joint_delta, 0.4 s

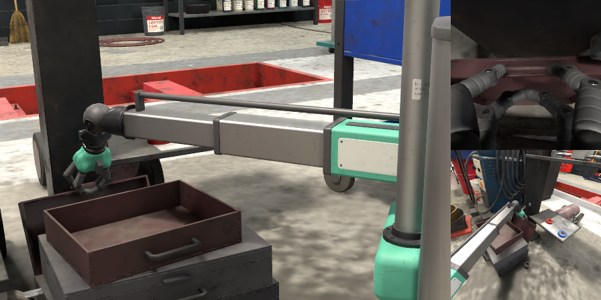R joints -80 230 230 -15 -64 120, 292 1023 272, 30 40 -87, 80 -61 0, 52, tips 19 -33 146, 18 35 146, -18 4 138, -18 -5 139. Torso joints 155. Camera -1083 115 827, 90 33 -28, 34 -94 -3

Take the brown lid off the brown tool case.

R501501501502499500486t500514497i501478495m500489495r500511495 T498
